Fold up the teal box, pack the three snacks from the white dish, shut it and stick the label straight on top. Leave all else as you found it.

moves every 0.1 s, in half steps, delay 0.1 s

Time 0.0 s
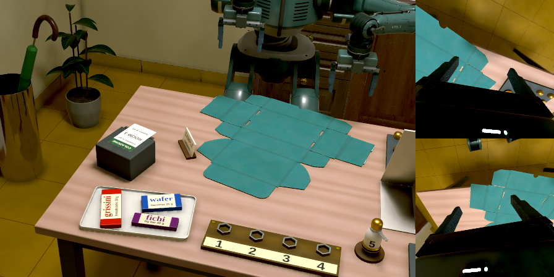C534 R535699667500600500599500488110e470655704 L620720640501600500599499487110e681675681

hold
B505502498
B516508492
B528515485
B534518483
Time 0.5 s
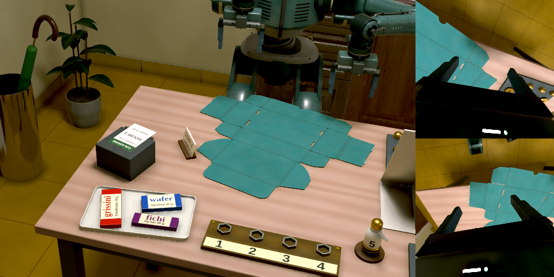C534 R535699662500600500599500485110e471655700 L619720633501600499599499485110e682675672

B531516485
B519510491
hold
hold
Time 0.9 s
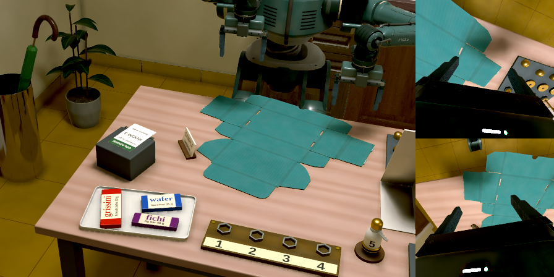C534 R536700653500600500598500482110e473655693 L619720621501600500598499482110e682675659

hold
hold
hold
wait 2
L499500496498500500500
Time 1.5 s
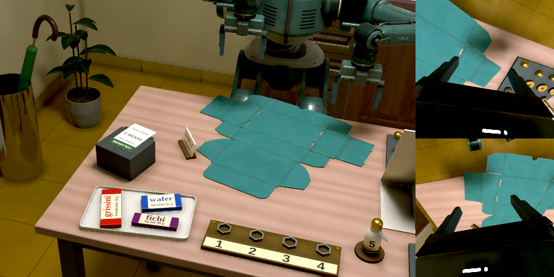C534 R536699654500600500598500482110e473655694 L619720622501600500598499482110e682675660

L496500489494500501500
L492500477491500504500
L487500466485500505500
L485498454479500506500
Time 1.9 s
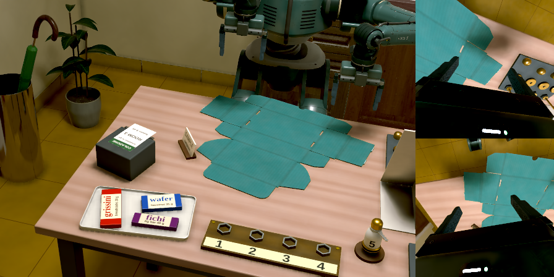C534 R536699654500600500598500482110e473655694 L617720617498600492598500482110e682676660

L483494442473502507500
L479490431469502508500
L475484421463504507500
L471476414457506508500
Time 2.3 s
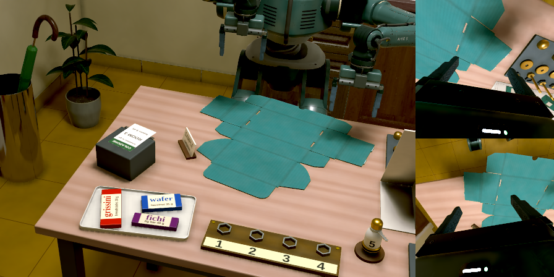C534 R536699654500600500598500482110e473655694 L613718605493596473598501480110e680676658

L470466408451508509500e491500494
L468454404447510508500e491500494
L465442403444514507500e486498492
L460430406440518505500e484502491
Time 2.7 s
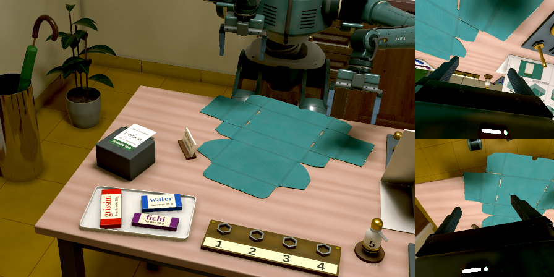C534 R536699654500600500598500482110e473655694 L606710584485579441596499473110e677676656

L455418413435522502500
L451408424433526499500
L444404439432530495500
L437400457431534489500
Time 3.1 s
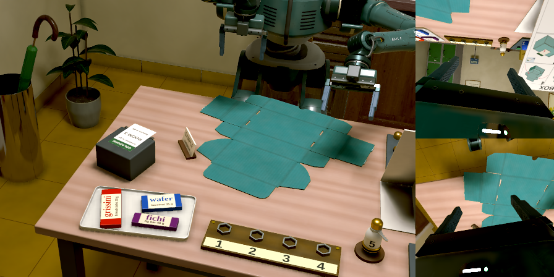C534 R536699654500600500598500482110e473655694 L596692566471543415590483460110e673678654

L430402477430536485500e482502491
L426410494431540481500
L419424513432542474500
L418442530435542470500e480510490
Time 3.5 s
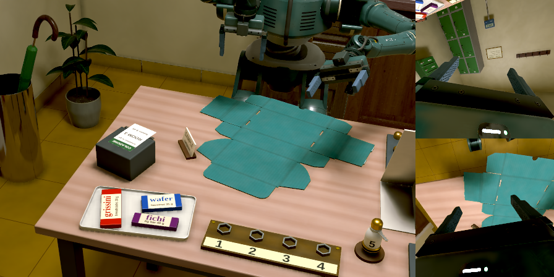C534 R536699654500600500598500482110e473655694 L580671562448503415572449454110e668679652

L416464542438544465500e480510490
L416488553439544459500e478512490
L422514560444544454500
L432536560448542449500
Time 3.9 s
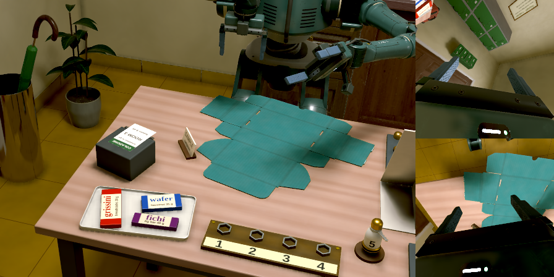C534 R536700654500600500598500482110e473654694 L561665572421488440537413468110e664681650

L443552556449540447500e480508494
L456572549454538442500e478510492
L473586540458534439500e483502495
Re498500500 L493590528461530436500e485496495
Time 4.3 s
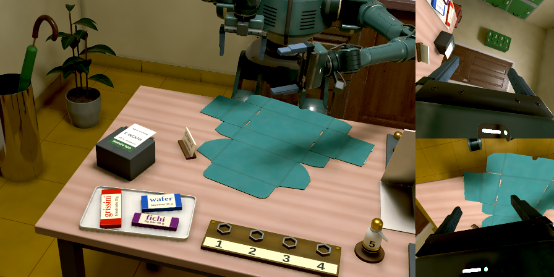C534 R536699654500600500598500482110e473655694 L550678584406509468491400499110e659681648

Re500498500 L509594517465526435500e483496495
L525592505467522435500e485494495
L540588494472520436500e487492498
L552576486476516437500e487486498
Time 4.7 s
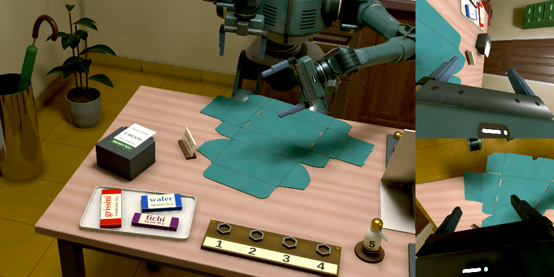C534 R536699654500600500598500482110e473655694 L553699587415547478448420530110e656680647

L561566480478512439500e490488500
L565552477481510445500e487490496
L567542475484506450500e492490500
L565532477487504456500e491490498
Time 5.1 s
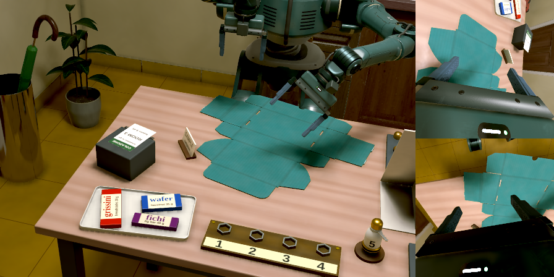C534 R536699654500600500598500482110e473654694 L569713581443578474422459547110e654678647

L563524478490502459500e491494498
L555512481491500465500e494490499
L546512485492500471500e496492501
L536506487496500478500e496494501
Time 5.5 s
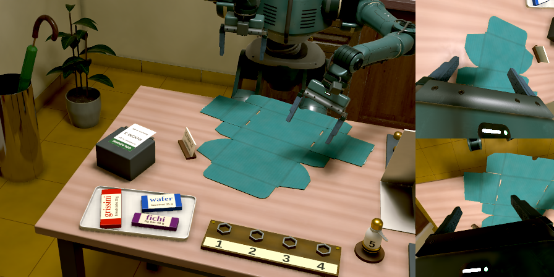C534 R536700654500600500598500482110e473655694 L580717577464588468415483550110e653676647

L525502493497498484500e496496499
L514500497498500490500
hold
L502500498500500500500
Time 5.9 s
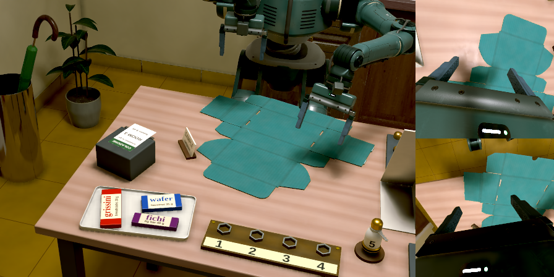C534 R536699654500600500598500482110e473654694 L585718576474590467414493550110e652676647

hold
hold
R495506487498534498460 L500500500500500500460
R491514473496570499460 L500500500500500500460
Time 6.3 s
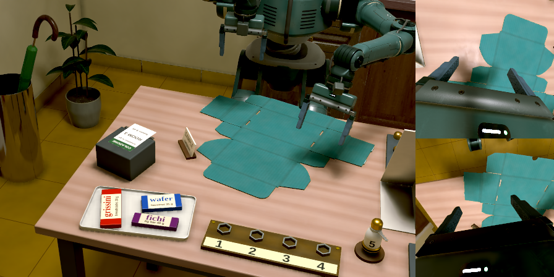C534 R536700653500600500598500479110e473654694 L585718576473590467414493550109e652676647

R488516468496582499460 L498500500500500500460
R488514468495582497463 L498500500500500500465
R488514468493580497500e501492504
R486516468494580499500e504490501
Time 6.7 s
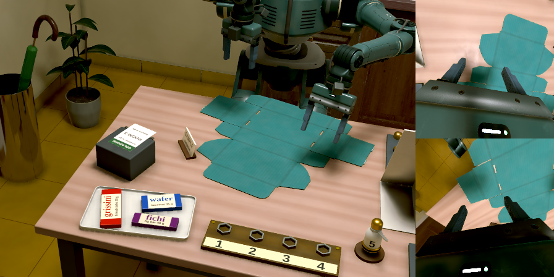C534 R533703646501600496568497426075e473654694 L585718576474590467414493550073e652676647

R488514468496582499500e506494497
R488514468495582497500e506496497
R485514466493580495500e506496497
R485512466491580496500e506496497
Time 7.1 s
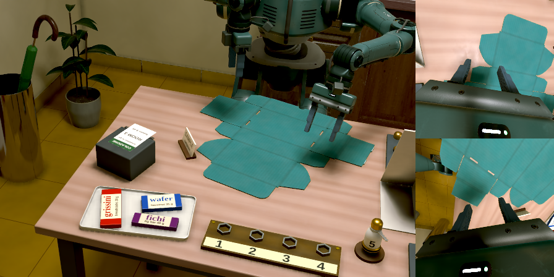C534 R530706639499600492512493401060e474653693 L585718576474590467414493550060e652676647

R487512466488580492500e502498500
R487510464484578491500e500498502
R485510462484578491500e500496502
R485510462484580489500
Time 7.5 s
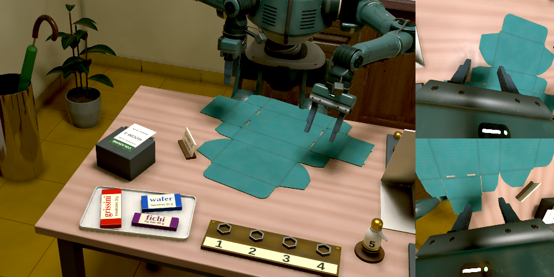C534 R527709630497598483446484417060e475652693 L585718576474590467414493550060e652676647

R486510460482580489500
R484510460482578489500
R485510464484578489500
R486512468483578487500
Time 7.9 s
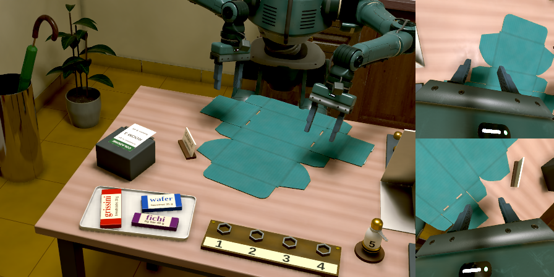C534 R524711622493596474411482458060e477652691 L585718576474590467414493550060e652676647

R488512472478576482500e506496497
R489514474476576480500e502496502
R489516476475576478500e504502497
R489520476477572478500e505506493
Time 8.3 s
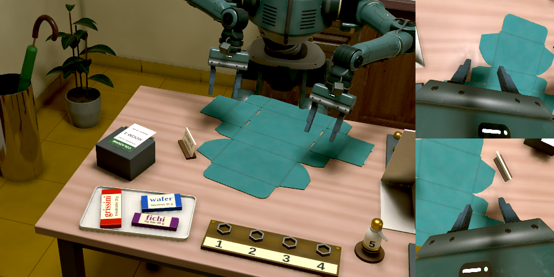C534 R521714616488593465402494517060e478652691 L585718576474590467414493550060e652676647

R493518485485552485500
R497514494492530491500
R500508500497512494500
hold
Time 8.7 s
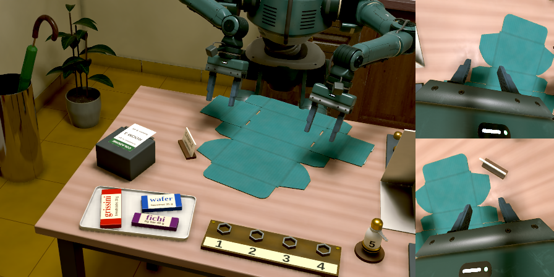C534 R520718613484590460413507549060e478653690 L585718576474590467414493550060e652676647

R500500500500500500500
hold
R503506504502500500500 L503506504502500500500
R513540524511500494500 L514540522513500493500
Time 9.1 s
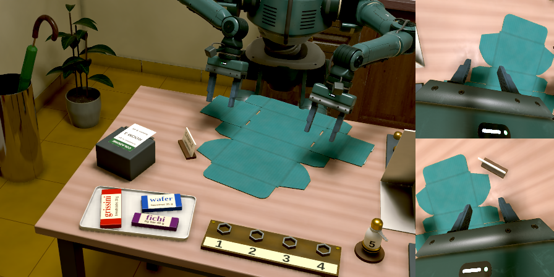C534 R520718614485590460413507550060e478653690 L585718576474590467414493550060e652676647

R523576547522498488500 L528576541522502488500
R524590552526498485500 L529592545526502485500
R523584545522500488500 L524586540522502488500
R515568528513500493500 L513566526513502493500
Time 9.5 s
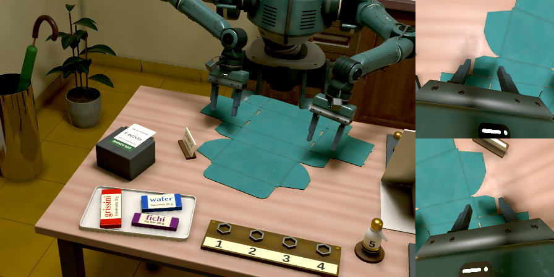C534 R524734623493596475414507550060e476661687 L590734584482597481414493550060e653683647

R508548511506500497500e504514491 L506546509506500497500
R502534502e505508493 L500532502
R500524498 L498524500
R500514500 L500512500
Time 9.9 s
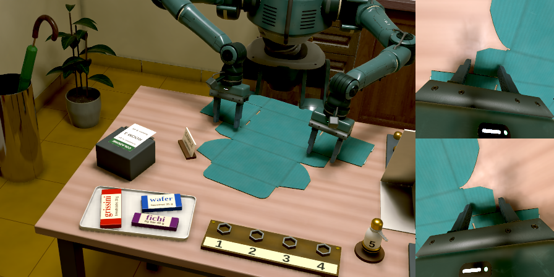C534 R526744625495598479414507550060e477664685 L591744586484598486414493550060e653686647

hold
hold
R504504497 L494504503
R509502492 L489502506
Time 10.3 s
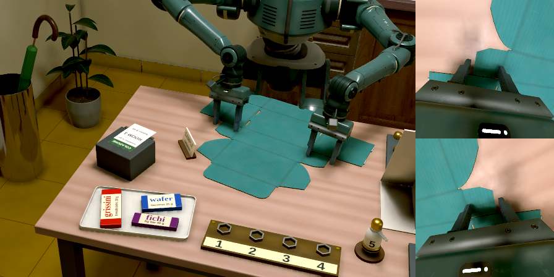C534 R526744625495598479414506551061e478664685 L591744586484598485413494550061e653686647

R512500490500498498500 L483502509
R512500486 L485500507500500502500
R503500475498492500500 L492500501500494502500
R499498462498486498500 L498500498500488502500
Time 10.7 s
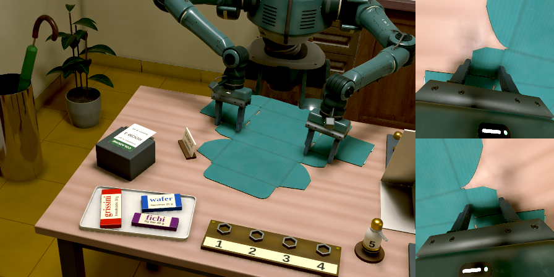C534 R527745622495598479413505548061e480665683 L590744587485598484412494548061e652686647

R497498454497484496500 L499500496500486502500
R499498453497484496500 L501498496500486502500
R499498453498484498500 L501498494500486502500
R502498455498484498500 L499498494501484504500
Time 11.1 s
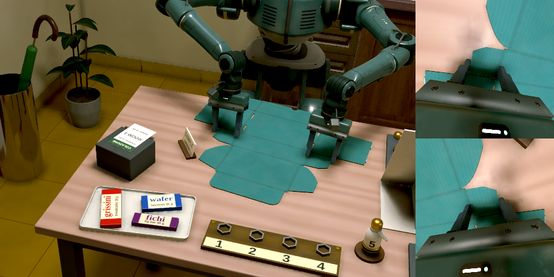C534 R525745613497598479408506538061e482668681 L592744585487598483407494537061e653685647

R502498455498484498500 L499498496501484504500
R502498455497482496500 L499500496500486502500
R504498455497482496500 L499500496500486502500
R504498458498484498500 L500500498500486502500
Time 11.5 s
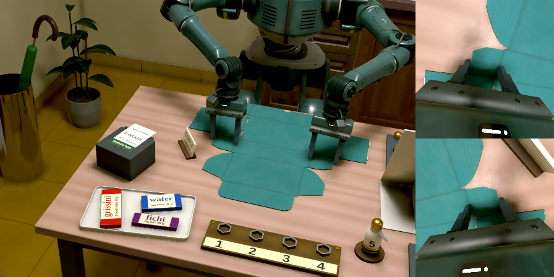C534 R524745604500598479404506527061e486672678 L593744584489598481404494526061e652685647

R505498475500490498500 L498500498
R506498491 L494500501502498502500
hold
hold
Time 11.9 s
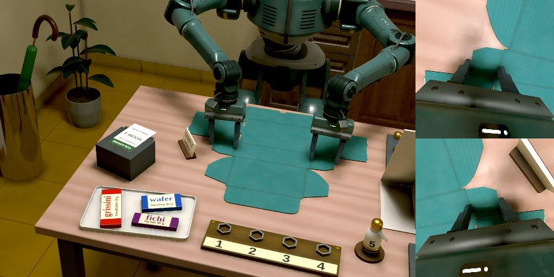C534 R524745601501598479403506523061e488673676 L593744584490598481403494522061e652685647

R508484499 L490484502
R510468498 L486470503
R516462497 L482462503
R520464496 L478464504
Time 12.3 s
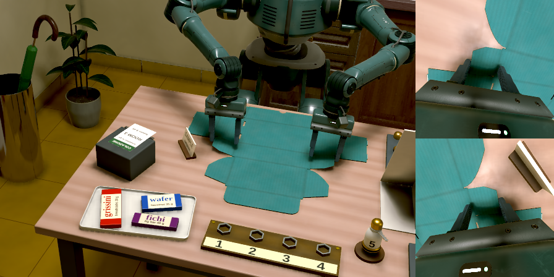C534 R525740600501598479403506523061e488671676 L593739584490598481403494522061e651683646

R524466496 L474466505
R522472496 L476472504
R498486502 L500484500
R473498507 L526498495
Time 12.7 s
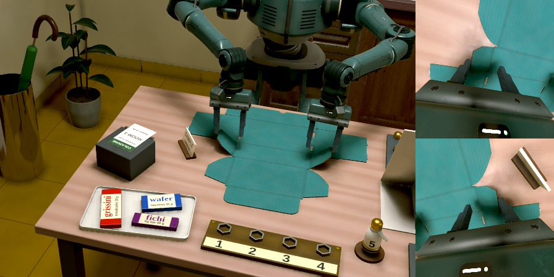C534 R527734600501598479403506522060e489669676 L590733584490598481403494523060e650680646

R465514507 L533516492
R474530505 L525532493
R489544504 L511544496
R502544500500500498485 L500544500500500502485
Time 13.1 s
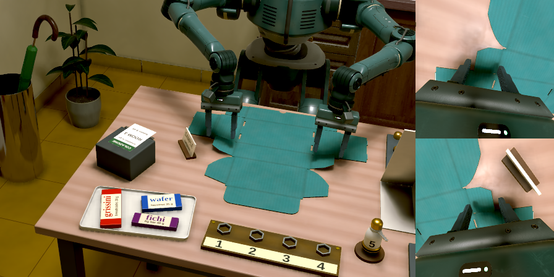C534 R521740601502598478403507522060e485671678 L596740583489598482403493523060e654684647

R514516497497500494500 L488516502501500506500
R522484496496500489476 L478482504503500514478
R526462495496500478500 L473460507504500522500
R541458490494500471500e489492508 L457456510506502529500
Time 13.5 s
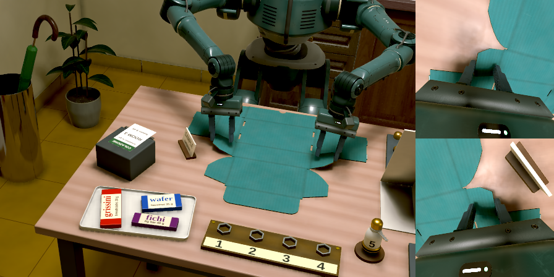C534 R524738601511596476404516523036e483672679 L592738584480596483404483522035e655684647

R549468489494500471500 L453466509506500529500
R553472488492500471500 L449474512506500529500
R557484487492500469500 L443486513508500529500
R557500487492500471500 L441498513508500529500
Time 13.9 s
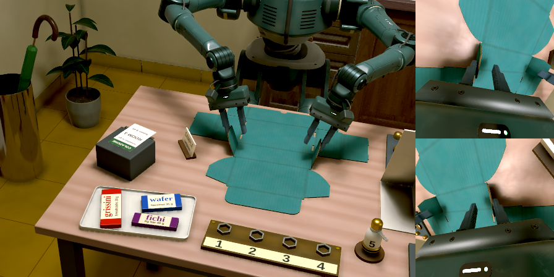C534 R536732598532590471410538521036e482674679 L581732586459590488410462521035e655687647

R551516488496500476500 L447514512504500524500
R545528489497500484500 L455528511503500516500
R531540492 L471540508
R518546497 L484544503
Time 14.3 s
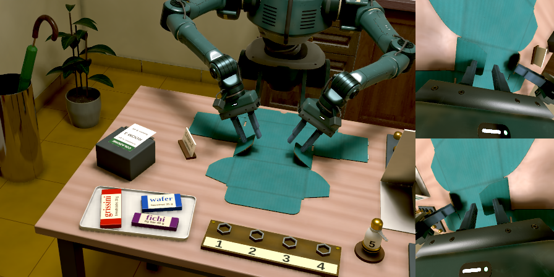C534 R545738596543585469416550520036e485680677 L572737589448585491416450520035e653692647

R506532499 L494530501
R498508500 L500510500
R484478503504498509500 L516478497500500490500
R467446510506498519500 L534448496498500480500
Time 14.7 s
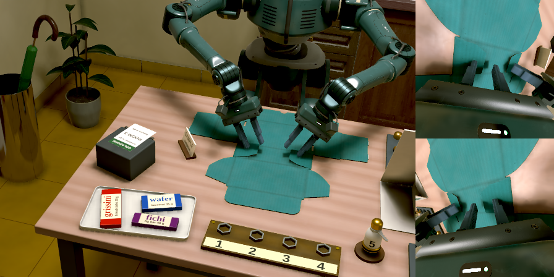C534 R545739596540586470414547520036e485680677 L572738589450586491414453520035e652692647

R453444531507500527500 L554446506495502472500e518440499
R449468552512500532524 L568468526496502466525e534450506
R459494573513498528500 L571492550500502469500e547472511
R474506590514498520500 L564506569503502475500e556484518
